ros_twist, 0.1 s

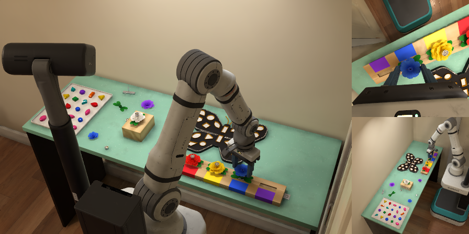R 412 -150 74, 0 0 -100, 34 94 0, 56. Base. Camera -612 -449 1267, 66 36 -66, 44 -90 -5

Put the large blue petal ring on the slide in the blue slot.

twist: {linear: {x: -0.002, y: -0.001, z: -0.014}, angular: {x: 0.00, y: 0.00, z: 0.00}}
gripper: {position: 0.047}
cmd_vel: {linear: {x: 0.000, y: 0.000}, angular: {z: 0.00}}
